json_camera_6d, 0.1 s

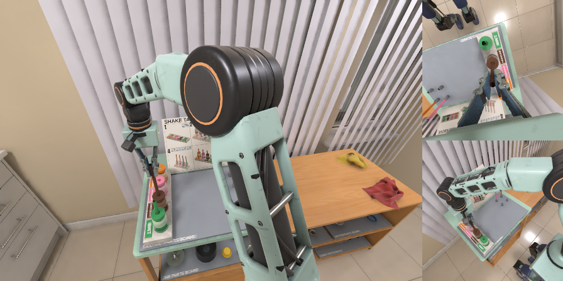R -209 106 618, 0 83 56, -99 9 -14, 10. Base. Camera 698, 0 -82 -57
{"arm": {"position": [-0.209, 0.106, 0.618], "rotation": [0.163, 0.556, -0.815, -0.987, 0.089, -0.136], "gripper": 0.010}, "base": [0.000, 0.000, 0.000]}

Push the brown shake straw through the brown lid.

{"arm": {"position": [-0.209, 0.117, 0.626], "rotation": [0.162, 0.559, -0.813, -0.987, 0.089, -0.135], "gripper": 0.000}, "base": [0.000, 0.000, 0.000]}
